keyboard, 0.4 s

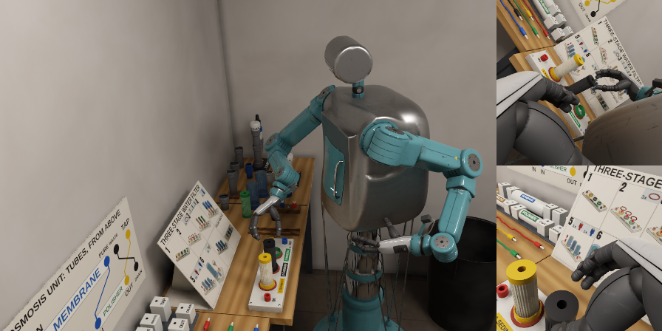R -9 854 1239, 7 84 -54, -99 -1 -14, 56, tips 15 11 124, 24 82 125, 6 82 125. L 325 799 1146, -39 -3 92, 87 -34 35, 96, tips 15 12 123, 21 -106 124, 4 -106 125. Base. Camera 1017, -4 42 91, 100 9 0

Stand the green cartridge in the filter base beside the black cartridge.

R> d5 f3 s3
